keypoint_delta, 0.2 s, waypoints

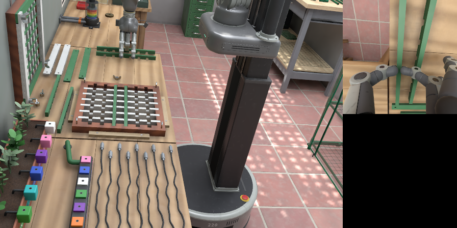R -133 792 1831, 0 100 -3, 12 -3 -99, 5, tips 0 -17 158, 30 113 166, 0 11 160, -30 113 166. Base. Camera 1600, 7 54 84, 99 -13 0

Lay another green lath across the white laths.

R500500500500500496499500505t500502498i500494504m500496498r500494503 B500500500
